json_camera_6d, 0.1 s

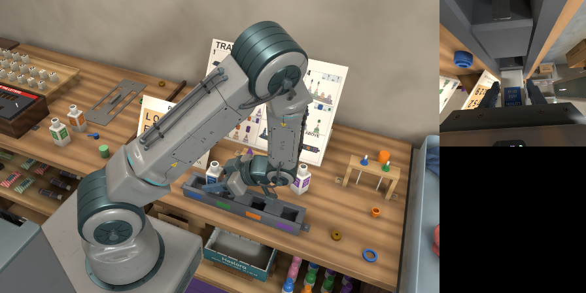R -20 91 1030, -74 19 64, -41 62 -66, 54. Base. Camera 832, 0 -73 -68
{"arm": {"position": [-0.020, 0.091, 1.030], "rotation": [0.530, 0.757, 0.383, -0.412, 0.624, -0.664], "gripper": 0.054}, "base": [0.000, 0.000, 0.000]}

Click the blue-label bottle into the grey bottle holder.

{"arm": {"position": [-0.016, 0.086, 1.023], "rotation": [0.680, 0.697, 0.229, -0.412, 0.621, -0.667], "gripper": 0.054}, "base": [0.000, 0.000, 0.000]}
